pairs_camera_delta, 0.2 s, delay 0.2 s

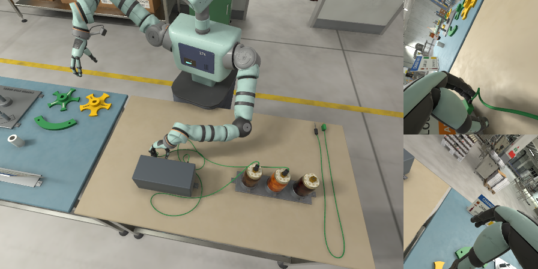R -486 -286 891, -1 55 84, -43 75 -50, 81, tips 13 -10 103, 18 89 104, 3 90 105. L -190 98 975, -7 74 67, 98 18 -10, 40, tips 13 -13 104, 18 -65 105, 5 -66 105. Base. Camera 916, 1 -54 -84

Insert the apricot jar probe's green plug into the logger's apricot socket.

R: position x=+0 y=+3 z=-1 rotation rx=+0.3 ry=+0.0 rz=+0.0 | L: position x=+2 y=+4 z=+0 rotation rx=-0.7 ry=-1.0 rz=-1.9 grip=-15 thumb thumb_x=+0 thumb_y=-2 thumb_z=+0 index index_x=+0 index_y=+2 index_z=+0 middle middle_x=-3 middle_y=+3 middle_z=+0 | base forward=+0 left=+0 turn_left=+0.0
